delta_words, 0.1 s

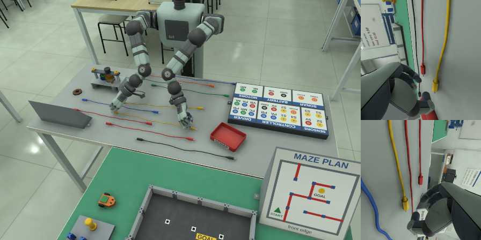R -409 891 945, -66 72 22, -31 0 -95, 14, tips 14 21 90, 14 58 92, 5 36 62, -9 33 55. L 7 894 806, 66 72 -22, 31 0 95, 14, tips 14 -21 90, 14 -58 92, 5 -37 63, -9 -34 56. Base. Camera 925, -4 73 69, 100 5 0

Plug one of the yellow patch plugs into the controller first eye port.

R left 1 down 23 near 2 close 1t500500500i500500500m500500500r500500500 L right 2 down 21 near 2 tipaway 0 close 1t500500500i500500500m500500500r500500500 B500500500
